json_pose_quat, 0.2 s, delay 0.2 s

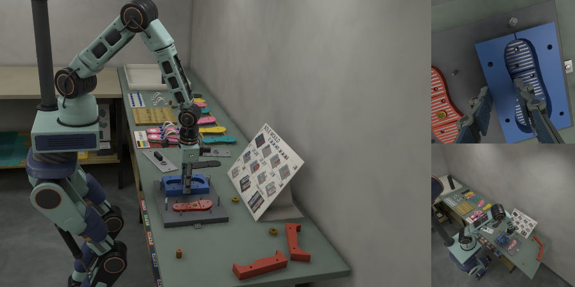R 396 -199 794, 1 8 -100, 1 100 8, 35. Base. Camera 96 -1467 1559, 27 87 -41, 96 -27 8
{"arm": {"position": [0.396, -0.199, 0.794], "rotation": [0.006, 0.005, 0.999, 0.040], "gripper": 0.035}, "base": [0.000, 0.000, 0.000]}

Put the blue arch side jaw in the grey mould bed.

{"arm": {"position": [0.395, -0.199, 0.794], "rotation": [0.008, 0.005, 0.999, 0.044], "gripper": 0.050}}
